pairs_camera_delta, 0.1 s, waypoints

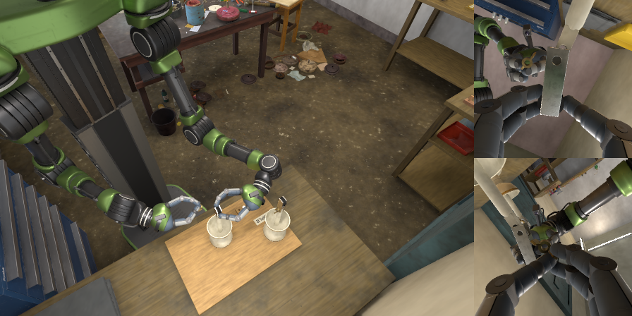R -136 158 903, 93 -30 22, -34 -93 16, 0, tips 0 -5 145, 12 5 146, -12 3 145. L -54 170 887, -91 34 -24, 41 87 -28, 20, tips 0 18 144, 12 -18 146, -12 -19 146. Base. Camera 1890, -1 -60 -80

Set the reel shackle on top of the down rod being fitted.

R: position x=+0 y=+0 z=+0 grip=+1 thumb thumb_x=+0 thumb_y=+10 thumb_z=-5 index index_x=+0 index_y=-12 index_z=-6 middle middle_x=+0 middle_y=-5 middle_z=-2 | L: position x=-2 y=-3 z=+1 rotation rx=-1.2 ry=+0.4 rz=-0.3 grip=-14 thumb thumb_x=+0 thumb_y=-10 thumb_z=-4 index index_x=+0 index_y=+8 index_z=-3 middle middle_x=+0 middle_y=+9 middle_z=-3 | base forward=+0 left=+0 turn_left=+0.0
